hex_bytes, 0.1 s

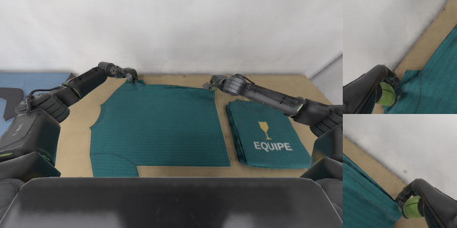R 231 482 475, 1 97 23, 1 -23 97, 0, tips 15 50 120, 19 59 126, 3 57 126, -12 51 122, -28 53 109. L -242 531 586, 5 99 11, -41 12 -91, 0, tips 7 -48 120, 18 -59 125, 3 -65 127, -12 -54 120, -28 -55 109. Base. Head 0 57. Camera 548, 0 84 54, 100 0 0

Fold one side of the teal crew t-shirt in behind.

800800800800800800FFF8008008008008008008008008008008008008008008008057FC7EE800800800FEA800800800800800800800800800800800800800800800800800800800800
